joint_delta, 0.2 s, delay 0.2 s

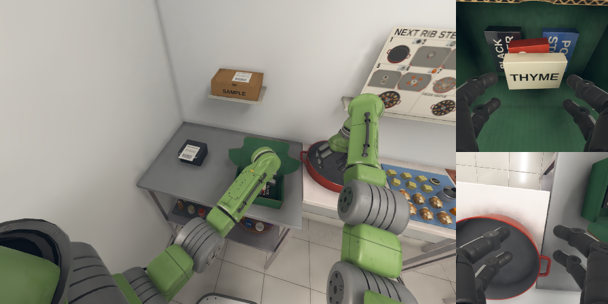R joints 11 36 58 14 53 -138 -50, 638 -308 199, 0 0 -100, -3 100 0, 53, tips 18 -34 146, 18 35 147, -18 36 146, -18 -35 146. L joints -29 6 55 43 20 -99 -34, 610 -44 76, 41 -2 -91, 5 100 1, 86, tips 18 51 146, 18 -51 147, -18 -51 146, -18 51 147. Torso joints 777. Base. Camera 114 13 744, 68 12 -72, 18 -98 0

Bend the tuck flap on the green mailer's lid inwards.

R500501499500500500500501t500500500i500501500m500500500r500500500 L498488534508519458515501t500501500i500500500m500500500r500500500 B500500500
